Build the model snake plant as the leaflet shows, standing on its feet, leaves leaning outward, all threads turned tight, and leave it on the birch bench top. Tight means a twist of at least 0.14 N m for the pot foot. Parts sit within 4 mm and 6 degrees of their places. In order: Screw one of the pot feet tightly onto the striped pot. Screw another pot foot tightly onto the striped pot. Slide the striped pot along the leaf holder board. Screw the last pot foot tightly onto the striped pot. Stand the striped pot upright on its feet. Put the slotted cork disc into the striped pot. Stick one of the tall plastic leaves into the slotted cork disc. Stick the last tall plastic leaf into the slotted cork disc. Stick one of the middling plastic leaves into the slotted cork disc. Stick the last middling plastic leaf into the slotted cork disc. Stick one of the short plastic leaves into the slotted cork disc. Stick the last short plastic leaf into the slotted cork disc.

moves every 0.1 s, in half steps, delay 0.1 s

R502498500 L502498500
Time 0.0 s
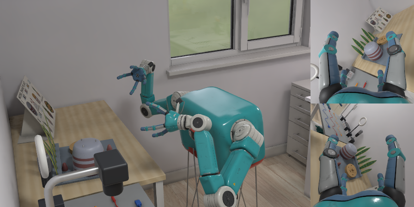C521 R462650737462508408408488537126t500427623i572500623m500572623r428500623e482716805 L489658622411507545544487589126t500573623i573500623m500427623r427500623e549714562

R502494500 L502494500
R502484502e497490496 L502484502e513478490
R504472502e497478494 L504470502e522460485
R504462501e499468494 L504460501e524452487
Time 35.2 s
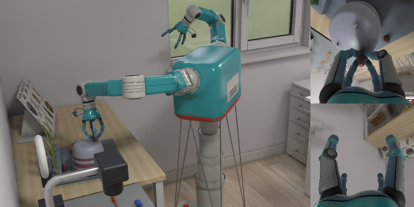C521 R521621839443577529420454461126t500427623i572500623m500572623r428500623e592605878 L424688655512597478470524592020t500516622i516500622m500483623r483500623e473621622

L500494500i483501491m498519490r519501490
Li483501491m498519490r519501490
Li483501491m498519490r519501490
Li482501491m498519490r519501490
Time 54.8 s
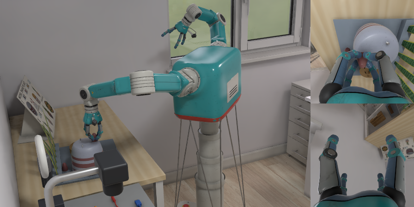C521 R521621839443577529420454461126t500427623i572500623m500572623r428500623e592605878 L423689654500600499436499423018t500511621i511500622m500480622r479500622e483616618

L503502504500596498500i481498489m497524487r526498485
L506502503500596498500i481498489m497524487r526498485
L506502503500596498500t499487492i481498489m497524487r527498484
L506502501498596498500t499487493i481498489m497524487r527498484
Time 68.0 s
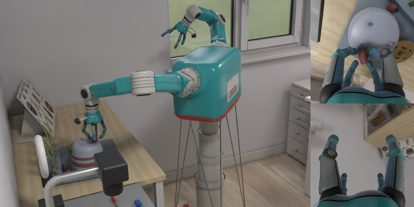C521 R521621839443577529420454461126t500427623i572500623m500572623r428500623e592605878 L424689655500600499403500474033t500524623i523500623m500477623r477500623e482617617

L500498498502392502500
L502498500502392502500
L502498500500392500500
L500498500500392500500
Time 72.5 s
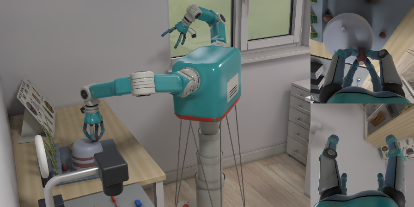C521 R521621839443577529420455461126t500427623i572500623m500572623r428500623e592605878 L424690655500600499528501596019t500518623i519500622m500485623r487500622e483617617

L502502502500596498500
L501502504500596498500
L503502504500596498500
L504502502500596498500t500484492i481501491m500522487r522501486
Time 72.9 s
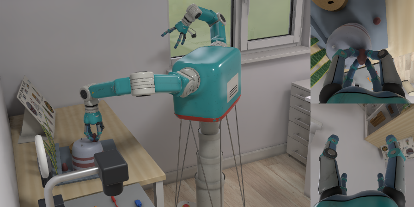C521 R521621839443577529420454461126t500427623i572500623m500572623r428500623e592605878 L423690655500600499584500555019t500518623i518500621m500485623r487500623e483617617

L504502502498594498500t500483491i480501490m500523485r523501485
L506502503498594498500
L506502503498596498500
L506502503498596498500
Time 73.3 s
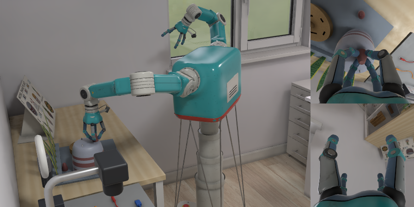C521 R521621839443577529420455461126t500427623i572500623m500572623r428500623e592605878 L423690655500600499599500487019t500518623i518500621m500485622r487500622e483617617

L506502501498596498500
L506502501498596498500
L506502501498594498500
L506502499498594498500
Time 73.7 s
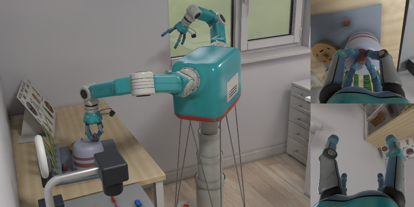C521 R521621839443577529420455461126t500427623i572500623m500572623r428500623e592605878 L423690655500600499567500426019t500518623i518500621m500485622r487500622e482617617

L506502499498596498500
L504502497498596498500
L504504497498596498500
L504504497498594500500
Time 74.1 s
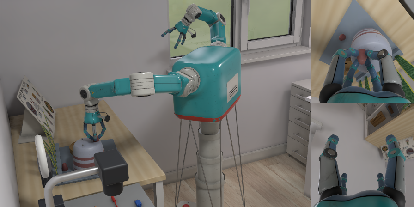C521 R521621840443577529420454461126t500427623i572500623m500572623r428500623e592605878 L423690656500600500502500400019t500518623i518500621m500485622r487500622e482618617

L503502494498594500500
L503502494498594500500
L503502494498596500500
L501502494498596500500
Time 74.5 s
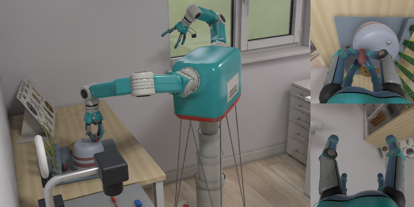C521 R521621840443577529420454461126t500427623i572500623m500572623r428500623e592605878 L424690656500600500437500422019t500518623i518500621m500485622r487500622e482617617

L499502494498594500500
L499502494498594500500
L499504494498596500500t500483490i479501489m500523485r521501487
L497504496500594500500
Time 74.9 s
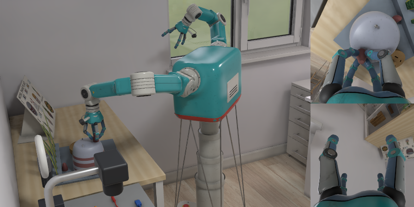C521 R521621840443577529420454461126t500427623i572500623m500572623r428500623e592605878 L424689656500600499402500482018t500517623i518500622m500486622r488500621e483617617

L497502496500590500500i479501488r521501487
L495502495498560500500i479501488r521501487
L494502497498524500500i479501488r521501487
Lt500483490i479501488r521501487
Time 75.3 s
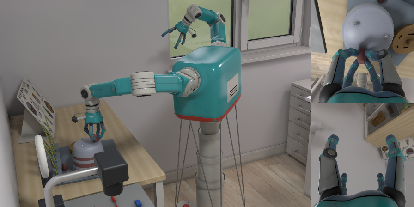C521 R521621839443577529420454461126t500427623i572500623m500572623r428500623e592605878 L424689655501600499403501525018t500517622i518500622m500486622r488500621e482617617

Li479501488r521501487
L498500500500500500500i479501488r521501488
Li479501488r521501488
Li479501488r520501488
Li479501488r520501488
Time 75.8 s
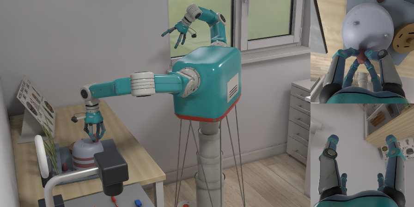C521 R521621839443577529420454461126t500427623i572500623m500572623r428500623e592605878 L424689655501600499403501525018t500517622i518500622m500486622r488500621e483617617

L500498500500500500500i478501488r520501488
Li478501488r520501488
Li478502488r520502488
Li478502488r520502488
Li478502488r520502488
Lt500491496i488501495m500513494r511501495
Lt500501500i499500500m500501500r501500500
Lt500502500i502500500m500499500r498500500
Lt500502500i503500500m500498500r497500500
Lt500503500i504500500m500497499r496500500
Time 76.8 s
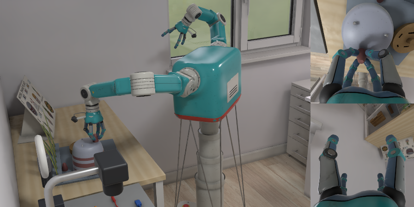C521 R521621839443577529420454461126t500427623i572500623m500572623r428500623e592605878 L424689655501600499403501525023t500519623i520500622m500483623r486500622e483617617

hold
Lt500501500i502500500
hold
L498500498500492502500i499500500m500497500r495500500
L495500493500478502500t500501500m500496501r494500501
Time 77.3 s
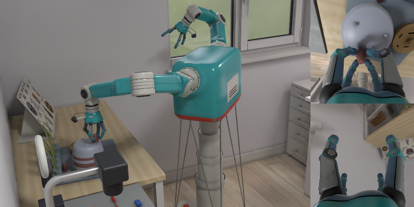C521 R521621839443577529420454461126t500427623i572500623m500572623r428500623e592605878 L424689655501600499403501525027t500521623i523500622m500481622r483500622e483617617

L495500493500452502500i500500501
L497500496500420502500
L500498498502400500500
L500498500502392500500
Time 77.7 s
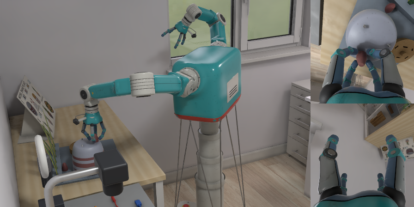C521 R521621839443577529420454461126t500427623i572500623m500572623r428500623e592605878 L423690654500600499402500479032t500522623i523500623m500477623r478500623e482618617

L500498500500392502500r499500500
L502498500500392502500
L502498500500392500500
L502498500502392500500
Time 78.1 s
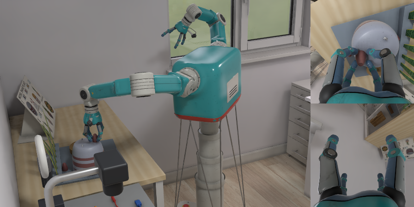C521 R521621839443577529420454461126t500427623i572500623m500572623r428500623e592605878 L423690654500600499448499415032t500522623i523500623m500477623r477500623e482618617

L500498500502392502500
L500498498500392502500
L500498500500392500500
L500498500502392500500
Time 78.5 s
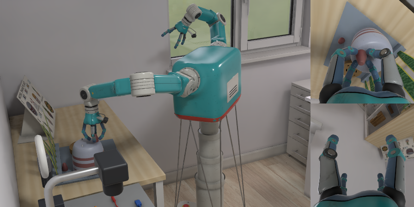C521 R521621839443577529420454461126t500427623i572500623m500572623r428500623e592605878 L423690654500600499527499404032t500522623i523500623m500477623r477500623e482618617

L502496500502392502500
L502496498500392500500
L502498498500392500500
L500498500502392502500
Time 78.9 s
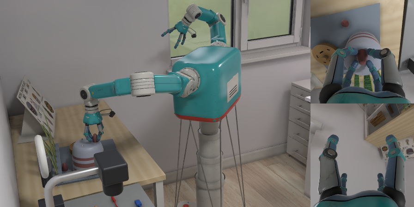C521 R521621839443577529420454461126t500427623i572500623m500572623r428500623e592605878 L423690654501600499588499453032t500522623i523500623m500477623r477500623e482618617

L500498500502392502500
L502498500502392500500
L500498500500392500500
L500498498500392500500
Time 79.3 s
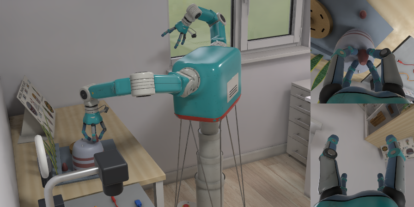C521 R521621839443577529420454461126t500427623i572500623m500572623r428500623e592605878 L423690654500600499595500533032t500523623i523500623m500477623r477500623e482618617

L500498498502392502500
L502498498500392502500
L502498500500392500500
L500498502502392502500
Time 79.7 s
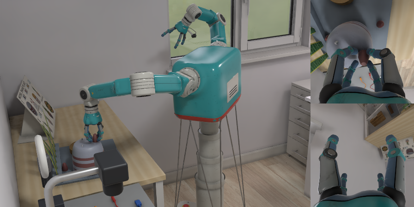C521 R521621839443577529420454461126t500427623i572500623m500572623r428500623e592605878 L423690654500600499541501591032t500523623i523500623m500477623r477500623e482618617

L500496500502392502500
L502496498500392500500
L502498500500416500500
L500498500500460502500
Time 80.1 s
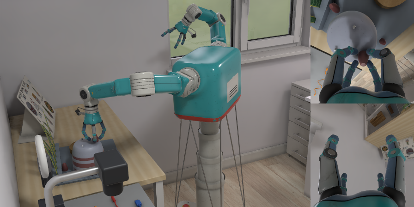C521 R521621839443577529420454461126t500427623i572500623m500572623r428500623e592605878 L423690654501600499464501593032t500523623i523500623m500477623r477500623e482618617

hold
L502498500500500500500
hold
Lt500496500i495500500m500505500r504500500
